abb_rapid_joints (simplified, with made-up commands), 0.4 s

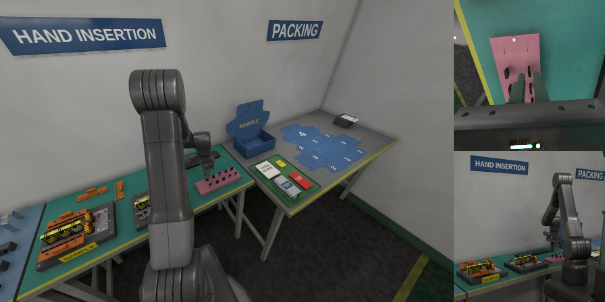R joints 25 42 91 0 47 -115, 466 -265 70, 0 0 -100, 100 -1 0, 13. Torso joints 447. Base. Camera -95 -47 701, 67 -41 -62, -52 -85 0
MoveAbsJ [25.5,42.4,91.2,0.1,46.6,-114.9], v10, fine, tool0;
g_MoveTo 13.5;
Set_torso [447.2];
Set_base [0.0,0.0,0.0];

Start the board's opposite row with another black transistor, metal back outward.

MoveAbsJ [25.2,42.5,91.4,-0.1,46.1,-114.5], v10, fine, tool0;
Set_base [-0.2,-0.2,0.0];
